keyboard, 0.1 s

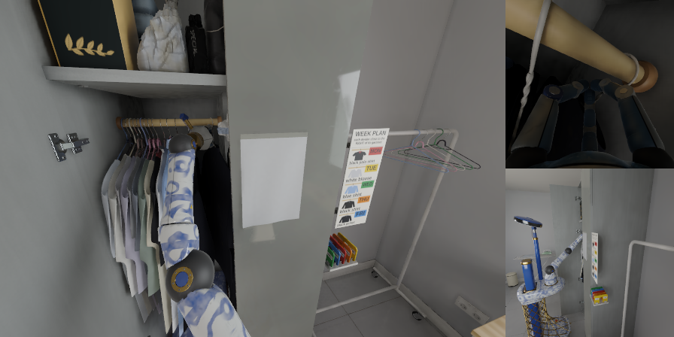R -191 98 733, 4 0 100, 100 -2 -4, 4, tips 0 -10 147, 9 5 146, -9 5 146. Base. Head -24 19. Camera 1659, 0 32 95, 100 0 0

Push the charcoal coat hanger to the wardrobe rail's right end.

> a4 s7 z6 thumb 0 -3 0 index 3 2 -1 middle -2 2 0
